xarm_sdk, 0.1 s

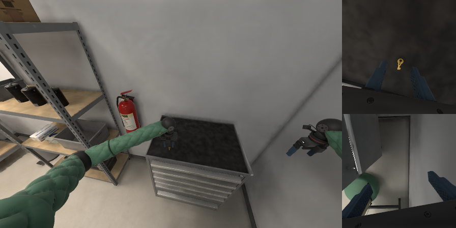R 518 -744 1100, 0 0 -100, 0 -100 0, 110. L 655 9 997, 0 0 -100, -8 -100 0, 46. Base. Head 0 38. Camera 147 -6 1688, 78 0 -62, 0 -100 0
right.set_servo_cartesian([517.6, -744.3, 1100.3, -180.0, 0.1, 0.0])
right.set_gripper_position(850)
left.set_servo_cartesian([655.0, 9.3, 997.5, 180.0, 0.1, -4.8])
left.set_gripper_position(356)
base.move(0.0, 0.0, 0.0)
head.move(-0.1, 38.0)

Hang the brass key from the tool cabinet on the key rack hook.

right.set_servo_cartesian([517.7, -744.4, 1100.3, -180.0, 0.0, -0.1])
left.set_servo_cartesian([653.6, 8.3, 992.1, 180.0, 0.1, -5.5])
left.set_gripper_position(186)
head.move(-0.2, 38.0)
